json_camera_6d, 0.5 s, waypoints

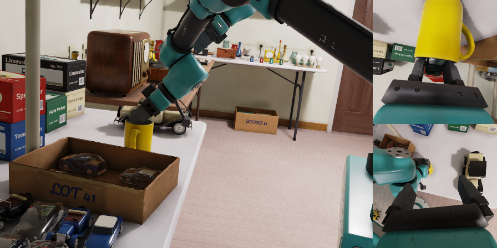R 19 -233 1246, -75 67 -2, -23 -23 95, 94. L -136 -19 1185, -77 61 19, -5 24 -97, 41. Camera 1135, 9 -96 -25
{"right": {"position": [0.019, -0.233, 1.246], "rotation": [-0.626, -0.710, -0.323, -0.229, -0.228, 0.946], "gripper": 0.094}, "left": {"position": [-0.136, -0.019, 1.185], "rotation": [0.637, 0.754, 0.160, -0.046, 0.244, -0.969], "gripper": 0.041}}

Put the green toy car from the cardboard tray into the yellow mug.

{"right": {"position": [0.019, -0.233, 1.246], "rotation": [-0.626, -0.710, -0.323, -0.229, -0.228, 0.946], "gripper": 0.094}, "left": {"position": [-0.136, -0.019, 1.185], "rotation": [0.637, 0.754, 0.159, -0.046, 0.244, -0.969], "gripper": 0.056}}
